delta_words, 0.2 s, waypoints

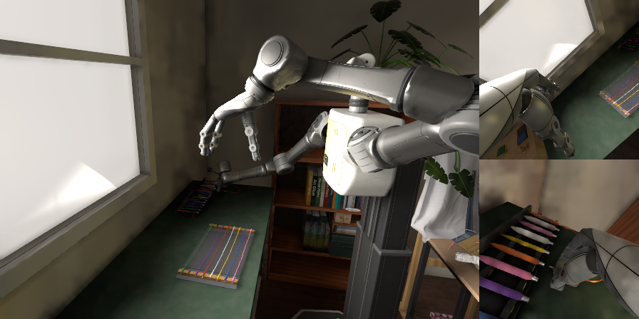R -118 696 1621, -25 97 6, 23 0 97, 0, tips 19 44 123, 19 59 124, 7 48 70, -11 45 62. L -12 170 628, 0 100 0, 93 0 -37, 104, tips 9 10 133, 25 -112 135, 6 -113 135, -11 -113 131. Base. Camera 718, 1 29 96, 100 -2 0

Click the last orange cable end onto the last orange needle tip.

R left 5t500505498i501496498m500500500r500500500 L right 0 tipaway 0 B500500500
